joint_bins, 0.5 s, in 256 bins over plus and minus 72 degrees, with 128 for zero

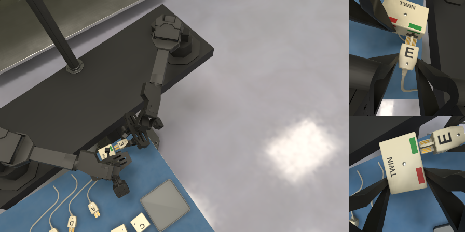R joints 38 30 73 20 95 50, 356 -144 93, -44 10 -89, 22 98 0, 54. L joints 53 33 70 35 56 116, 332 -55 95, -16 -59 -79, -97 22 3, 29. Camera 744 -120 1127, -33 25 -91, 65 76 -2

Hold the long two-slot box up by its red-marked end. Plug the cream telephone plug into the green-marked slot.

128 128 128 128 128 128 171 129 130 124 127 130 130 73
